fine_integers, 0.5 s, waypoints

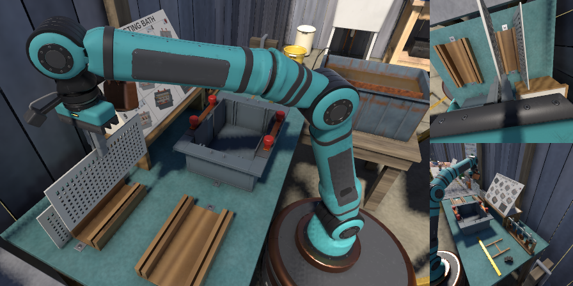R 604 518 251, 0 0 -100, 99 12 0, 3. Base. Camera 164 759 639, 39 -65 -65, -86 -52 0
60355,51773,25068,20841,23487,-39,342,0,0,0

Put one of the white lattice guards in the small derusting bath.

57901,39937,30040,20848,23498,-49,0,1,-2,0
